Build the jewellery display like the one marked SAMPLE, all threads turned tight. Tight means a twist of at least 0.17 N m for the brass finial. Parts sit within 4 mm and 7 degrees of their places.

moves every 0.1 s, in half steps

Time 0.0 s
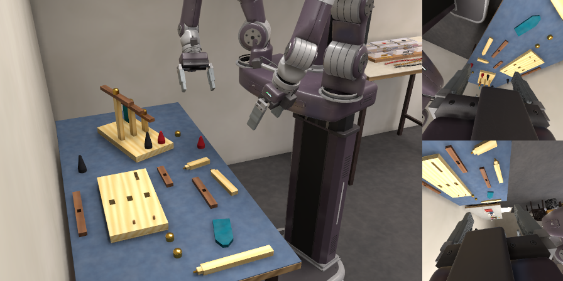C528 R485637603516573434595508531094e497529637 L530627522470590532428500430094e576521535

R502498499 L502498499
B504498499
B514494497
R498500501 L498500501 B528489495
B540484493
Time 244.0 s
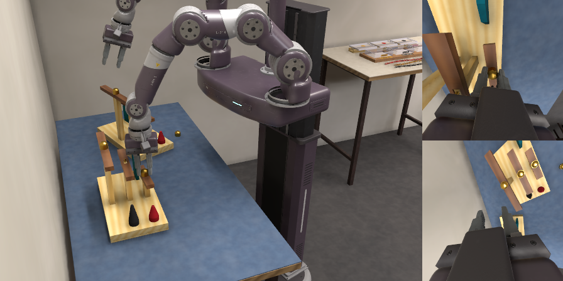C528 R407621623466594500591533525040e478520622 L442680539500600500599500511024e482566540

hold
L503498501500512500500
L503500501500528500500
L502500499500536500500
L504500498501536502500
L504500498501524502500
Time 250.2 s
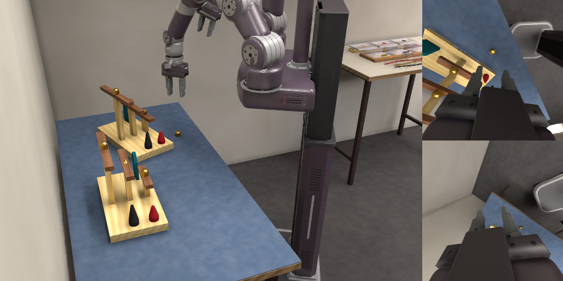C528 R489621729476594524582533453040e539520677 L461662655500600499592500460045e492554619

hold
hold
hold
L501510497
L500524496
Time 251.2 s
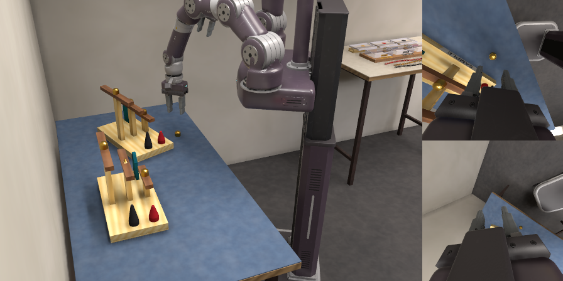C528 R489621729476594524582533453040e539520678 L460683653501600499592499461045e488567623

L498568492
L500548496
L501530497
L501514497
L501506497
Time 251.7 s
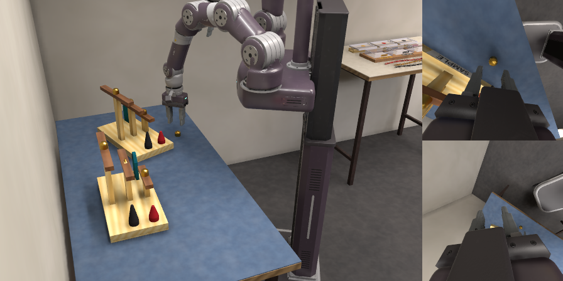C528 R489621729476594524582533453040e539520677 L460693653500600500592500462045e485577625

hold
hold
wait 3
L502510499500500500506
L504524500
L505536502
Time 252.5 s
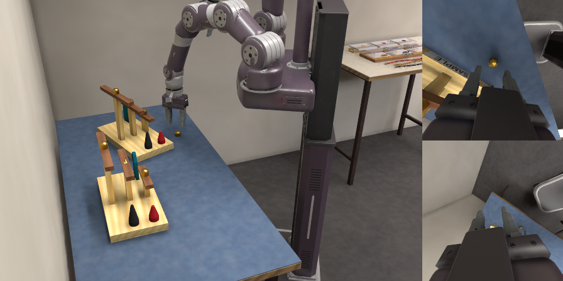C528 R489621729476594524582533453040e539520677 L460695653500600500592500462051e485580625

L504542503501500502500
L503544501
L504540500
L504526498
L504514498
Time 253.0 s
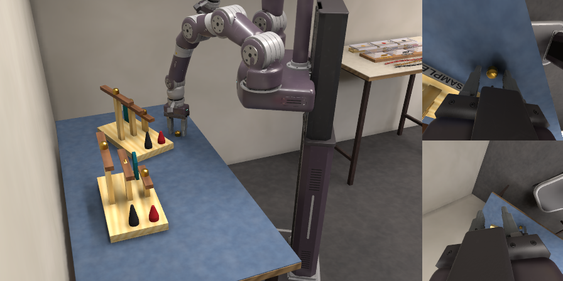C528 R489621729476594524582533453040e539520677 L461706654500600500592500462051e485589627

hold
L501500497
hold
hold
hold
L502498499502500499460
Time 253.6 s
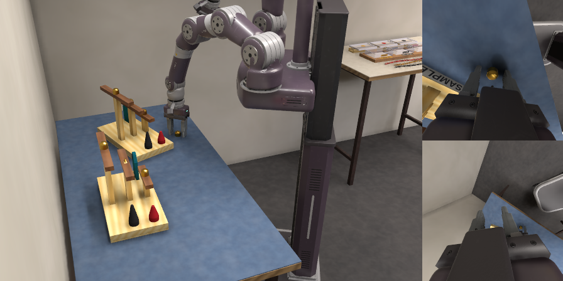C528 R489621729476594524582533453040e539520677 L460706654500600500592500462051e485590627

L502498499502500499460
L501498497500500500460
hold
L502498499501500502460
L502498499501500502490
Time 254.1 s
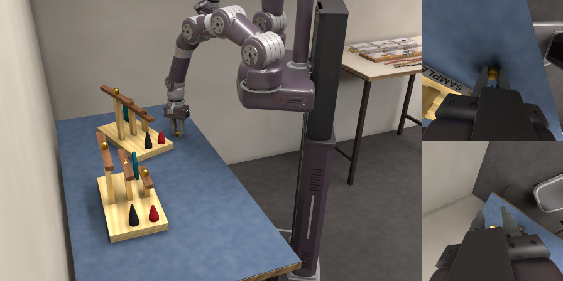C528 R489621729476594524582533453040e539520677 L460706654499600501592501462024e485590626

L501494497500500500490
L501486497500500500490
L500474496500496500500
L500458491500492500500
L499446483500482500500
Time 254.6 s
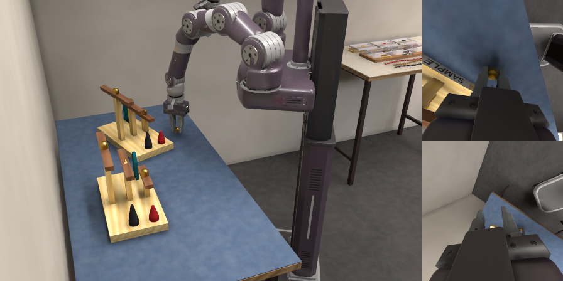C528 R489621729476594524582533453040e539520677 L460700653499600501594501466024e485585626

L496440473500472500500
L494444463499460498500
L492448455499450498500
L492454451500444500500
L491456449500442500500
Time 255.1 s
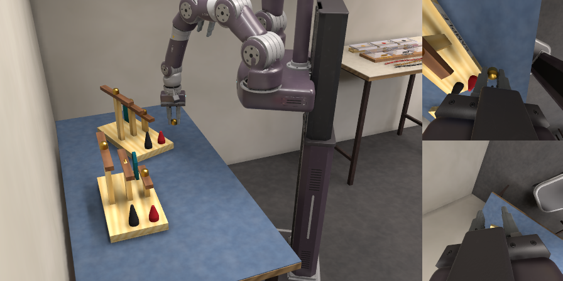C528 R489621729476594524582533453040e539520677 L458687643499600501600501507024e484570619

L491458447500442500500
L491460447499442498500
L491464449499442498500
L491470449497442499500
L491476449498442501500
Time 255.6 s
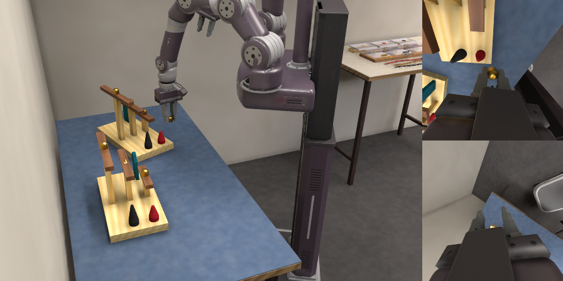C528 R489621729476594524582533453040e539520678 L455678629500600500582500557024e483560610

L491480449500442500500
L491482449500444500500
L491484449500444500500
L491484449500442500500
L490484450500442500500
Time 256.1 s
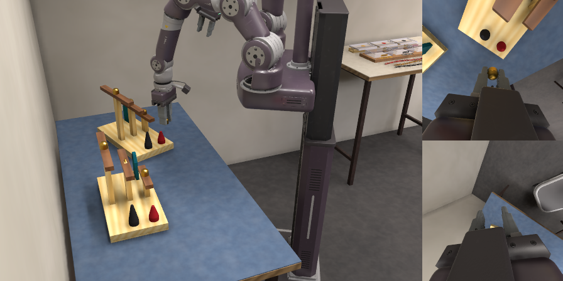C528 R489621729476594524582533453040e539520678 L452673616500600501542499591024e481555601

L491486449500444500500
L491486449497444499500
L491486449497442499500
L491486449500442500500
L492488451500444500500
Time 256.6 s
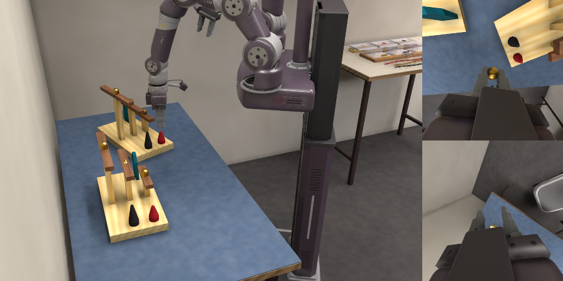C528 R489621729476594524582533453040e539520678 L449670603500600501490499600024e480552592

L492486451500444500500
L492486451498444501500
L491486449498442501500
L491486449500442500500
L491486449500442500500
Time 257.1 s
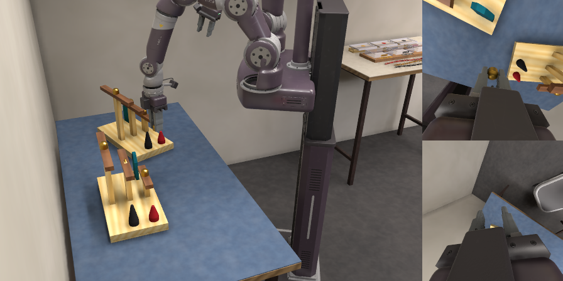C528 R489621729476594524582533453040e539520678 L447667590500600501441499581024e479549583

L493488461500456500500
L498492481498478501500
hold
L502498499
hold
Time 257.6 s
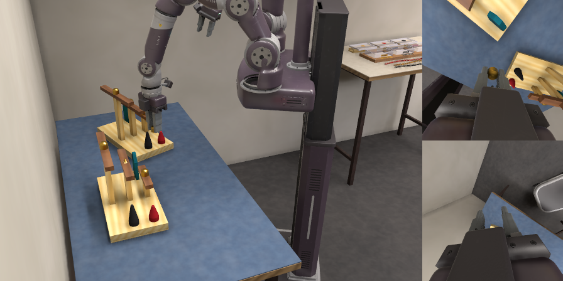C528 R489621729476594524582533453040e539520678 L446666586500600500430500571024e479548580

L499496487500488500500
L494492469500466500500
L492488455500448500500
L491486449500442500500
L491484449500442500500
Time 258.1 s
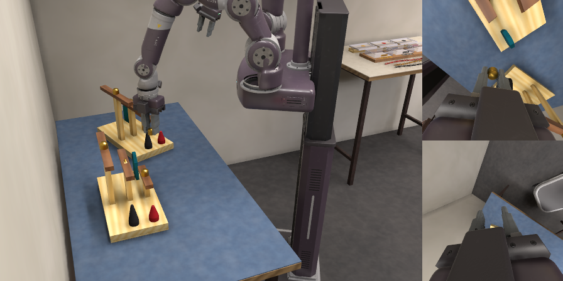C528 R489621728476594524582533453040e539520678 L444664577500600501408500540024e479547575

L492484451500444500500
L492486451500444500500
L492488451498444501500
L492486451497442499500
L490486451499442498500
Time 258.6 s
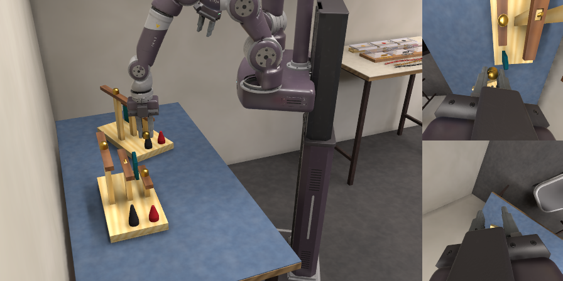C528 R489621728476594524582533453040e539520678 L441660564500600501401500488024e479545567

L490486450500442500500
L491486449498444501500
L492486451498444501500
L492486451498442501500
L492486451500442500500
